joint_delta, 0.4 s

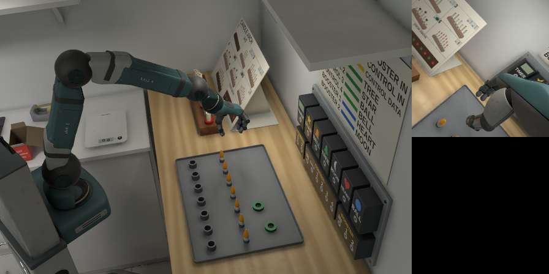R joints 24 14 108 22 1, 570 -207 155, -1 1 -100, 91 -41 -1, 46, tips 15 17 124, 24 77 126, 7 78 126. Torso joints 568. Base. Camera -260 -1078 1131, 49 59 -64, 73 -68 -7

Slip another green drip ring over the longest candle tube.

R608519521457493501t500500500i500500500m500500500 B500500500
